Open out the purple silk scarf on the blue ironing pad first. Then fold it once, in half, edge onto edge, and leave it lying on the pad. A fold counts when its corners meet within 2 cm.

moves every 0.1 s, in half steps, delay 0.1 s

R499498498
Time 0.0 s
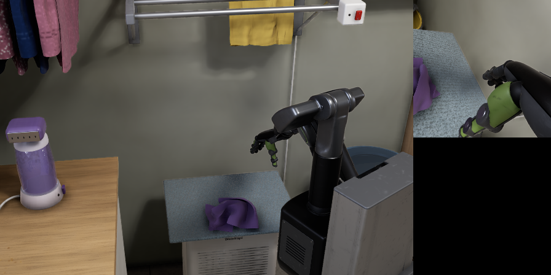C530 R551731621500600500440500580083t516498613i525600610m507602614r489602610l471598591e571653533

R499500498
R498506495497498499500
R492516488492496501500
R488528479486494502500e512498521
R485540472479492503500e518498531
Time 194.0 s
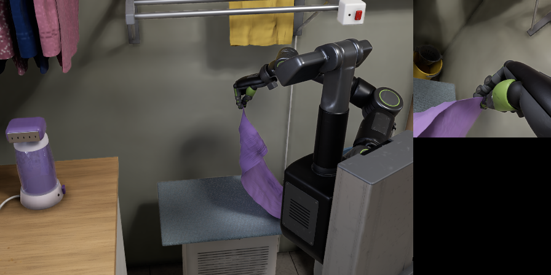C530 R530679614488599506413486548000t506548610i524549609m509557617r488548555l474546551e628665578

R499532498e498538501
R499514498
hold
hold
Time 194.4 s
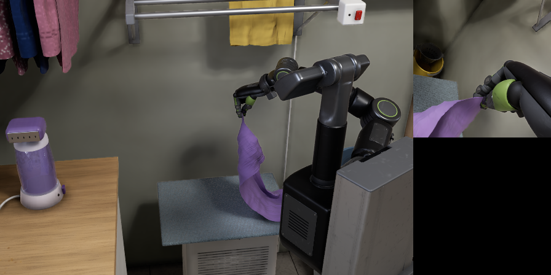C530 R530687614488599506413486548000t506548610i524549609m509557617r488548555l474546551e628672578

hold
hold
R499500498
hold
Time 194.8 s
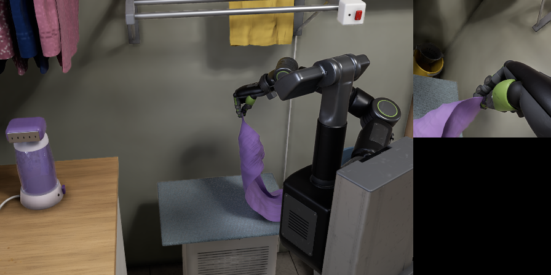C530 R530687614488599506413486548000t506548610i524549609m509557617r488548555l474546551e628672578

hold
hold
hold
hold
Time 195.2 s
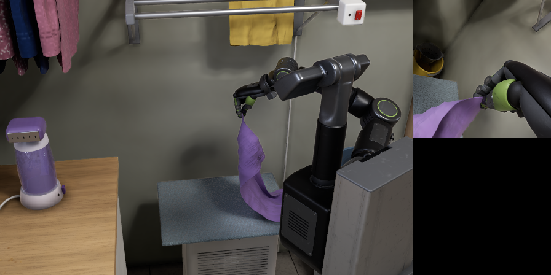C530 R530687614488599506413486548000t506548610i524549609m509557617r488548555l474546551e628672578

hold
hold
hold
hold
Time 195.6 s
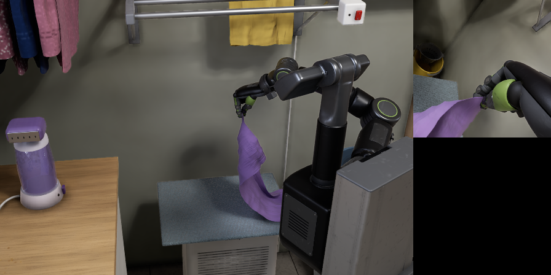C530 R530687614488599506413486548000t506548610i524549609m509557617r488548555l474546551e628672578

hold
hold
hold
hold
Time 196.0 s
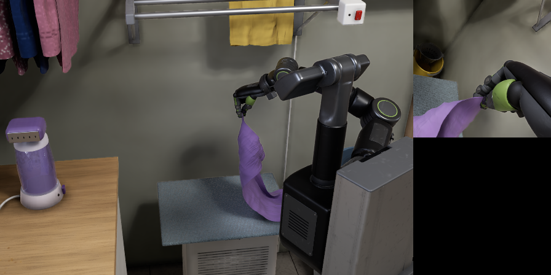C530 R530687614488599506413486548000t506548610i524549609m509557617r488548555l474546551e628672578

hold
R497500499500502500500
R490502498499510498500
R484506498499520498500
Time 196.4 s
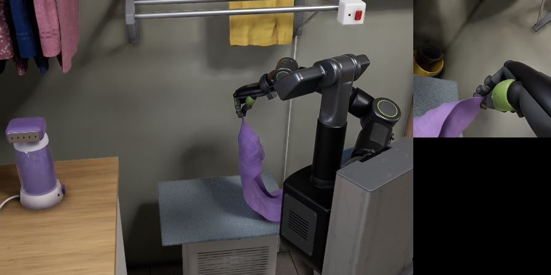C530 R530687614488599506413486548000t506548610i524549609m509557617r488548555l474546551e628672578

R477508497499530498500
R475508498499534498500
R473508499499534498500
R473510499498536496500
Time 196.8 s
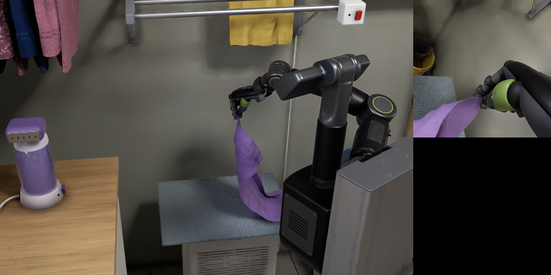C530 R526689614490599507422487561000t506548610i524549609m509557617r488548555l474546551e624669579

R473514499498536496500
R470516501499534498500
R466520502499534498500
R462526504497536499500
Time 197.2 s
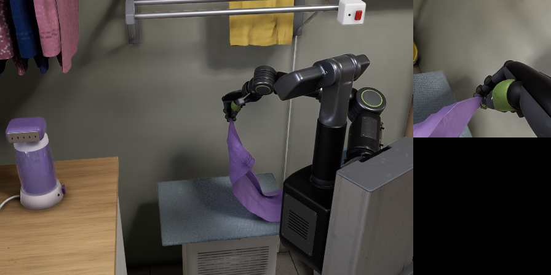C530 R520692614494599508441490580000t505549609i524549609m509557617r488548555l474546551e616664580

R460530505497536499500
R462530504497534499500e438494504
R467528504499532498500e440500503
R470522502499526498500
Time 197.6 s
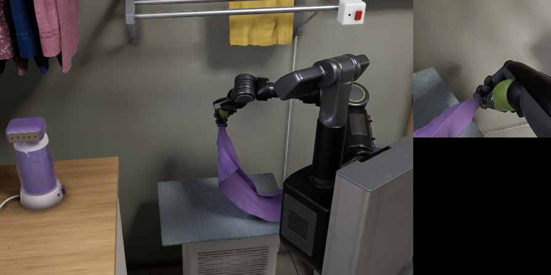C530 R513698616497600507462492592000t505549609i524549608m509557617r488548555l474546551e603661581

R480512500500516500500
hold
hold
R501498497500500500500
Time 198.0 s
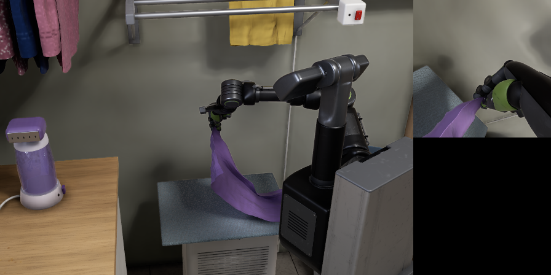C530 R509701616498600507474493596000t505549609i524549608m509557617r488548555l474546551e596661581

hold
hold
hold
hold
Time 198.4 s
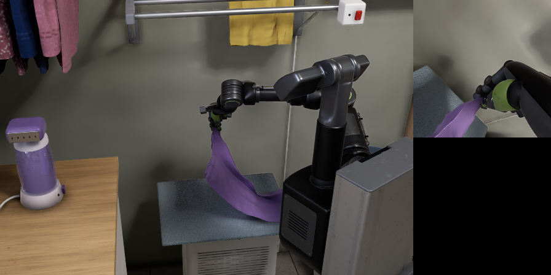C530 R509701616498600507474493596000t505549609i524548608m509557617r488548555l474546551e596661581

hold
hold
hold
hold
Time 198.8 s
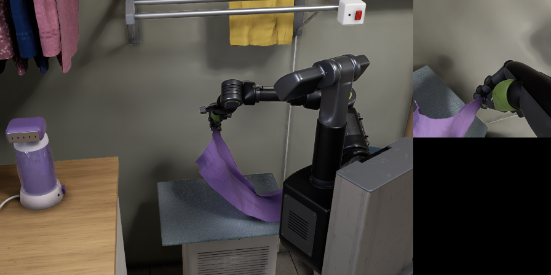C530 R509701616498600507474493596000t505549609i524548608m509557617r488548555l474546551e596661581

hold
hold
hold
hold
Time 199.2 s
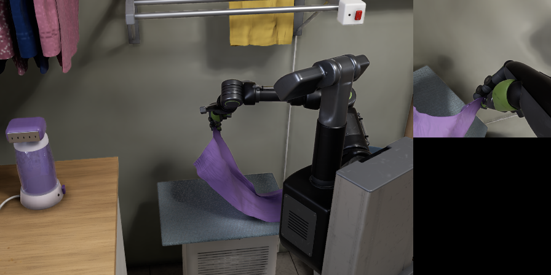C530 R509701616498600507474493596000t505549609i524548608m509557617r488548555l474546551e596661581

hold
hold
hold
hold
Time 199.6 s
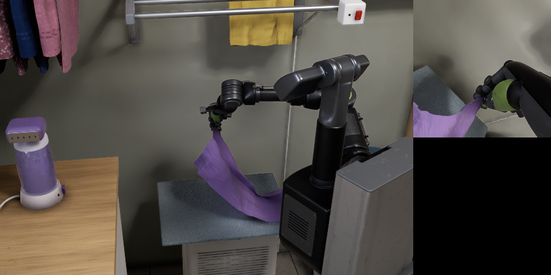C530 R509701616498600507474493596000t505549609i524548608m509557617r488548555l474546551e596661581

hold
hold
hold
hold
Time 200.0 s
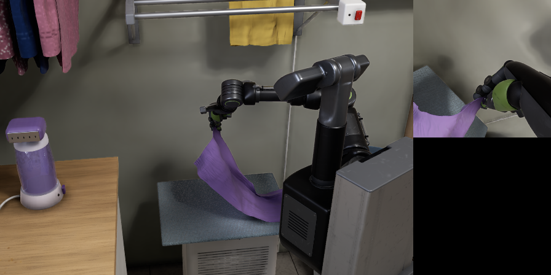C530 R509701616498600507474493596000t505549609i524548608m509557617r488548555l474546551e596661581

hold
hold
hold
hold
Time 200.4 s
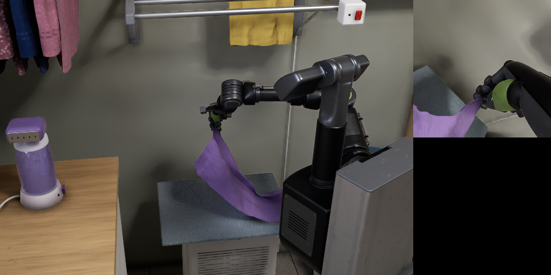C530 R509701616498600507474493596000t505549609i524548608m509557617r488548555l474546551e596661581

hold
hold
hold
hold
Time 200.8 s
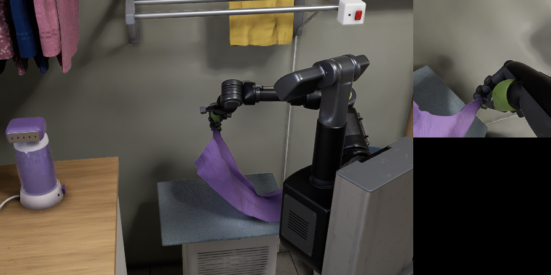C530 R509701616498600507474493596000t505549609i524548608m509557617r488548555l474546551e596661581

hold
hold
hold
R501508497e500508500
